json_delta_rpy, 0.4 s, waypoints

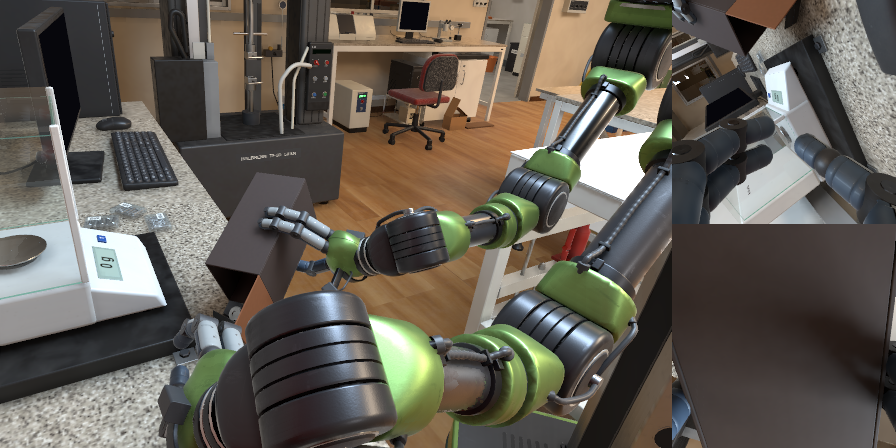R 632 276 964, 100 -5 -4, 6 44 90, 105, tips 0 -61 146, 12 61 147, -12 61 147. L 595 605 1018, 65 -66 -38, 16 60 -78, 14, tips 0 16 145, 12 -15 146, -12 -15 147. Camera 392 898 1355, 21 -86 -47, -96 -27 8

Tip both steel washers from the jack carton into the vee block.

{"right": {"position": {"x": -0.2, "y": 1.7, "z": 1.8}, "rotation": {"roll": -0.8, "pitch": 0.0, "yaw": 0.0}, "grip": 0.72, "thumb": {"thumb_x": 0.0, "thumb_y": 6.6, "thumb_z": 1.2}, "index": {"index_x": 0.0, "index_y": -7.8, "index_z": 1.5}, "middle": {"middle_x": 0.0, "middle_y": -6.4, "middle_z": 1.0}}, "left": {"position": {"x": -0.1, "y": 0.1, "z": 0.0}, "thumb": {"thumb_x": 0.0, "thumb_y": -0.3, "thumb_z": 0.1}, "index": {"index_x": 0.0, "index_y": -0.1, "index_z": 0.0}, "middle": {"middle_x": 0.0, "middle_y": 0.2, "middle_z": 0.1}}}
